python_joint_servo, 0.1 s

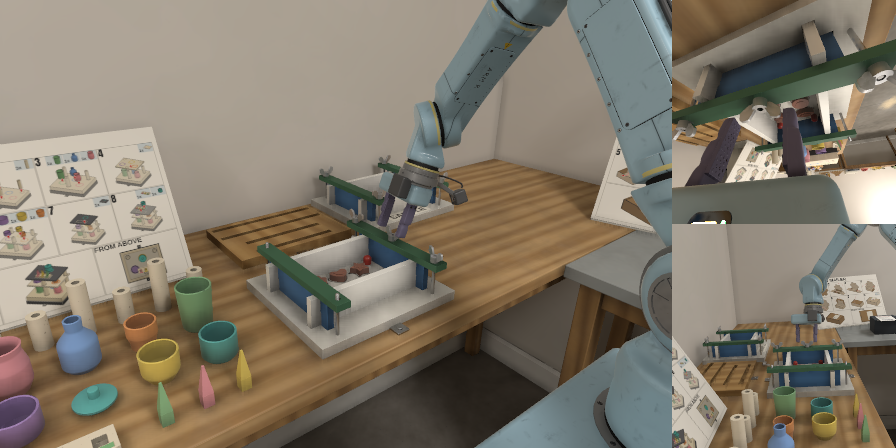R joints 20 33 13 112 9 44 -119, 532 -18 909, 5 33 -94, -99 13 0, 49. Torso joints 498. Camera -42 525 1251, 75 -53 -39, -58 -82 -1
arm.servo_j([0.344, 0.576, 0.225, 1.954, 0.164, 0.770, -2.085])
arm.gripper.move(0.049)
torso.move(0.498)

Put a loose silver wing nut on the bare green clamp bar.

arm.servo_j([0.347, 0.592, 0.229, 1.956, 0.177, 0.745, -2.083])
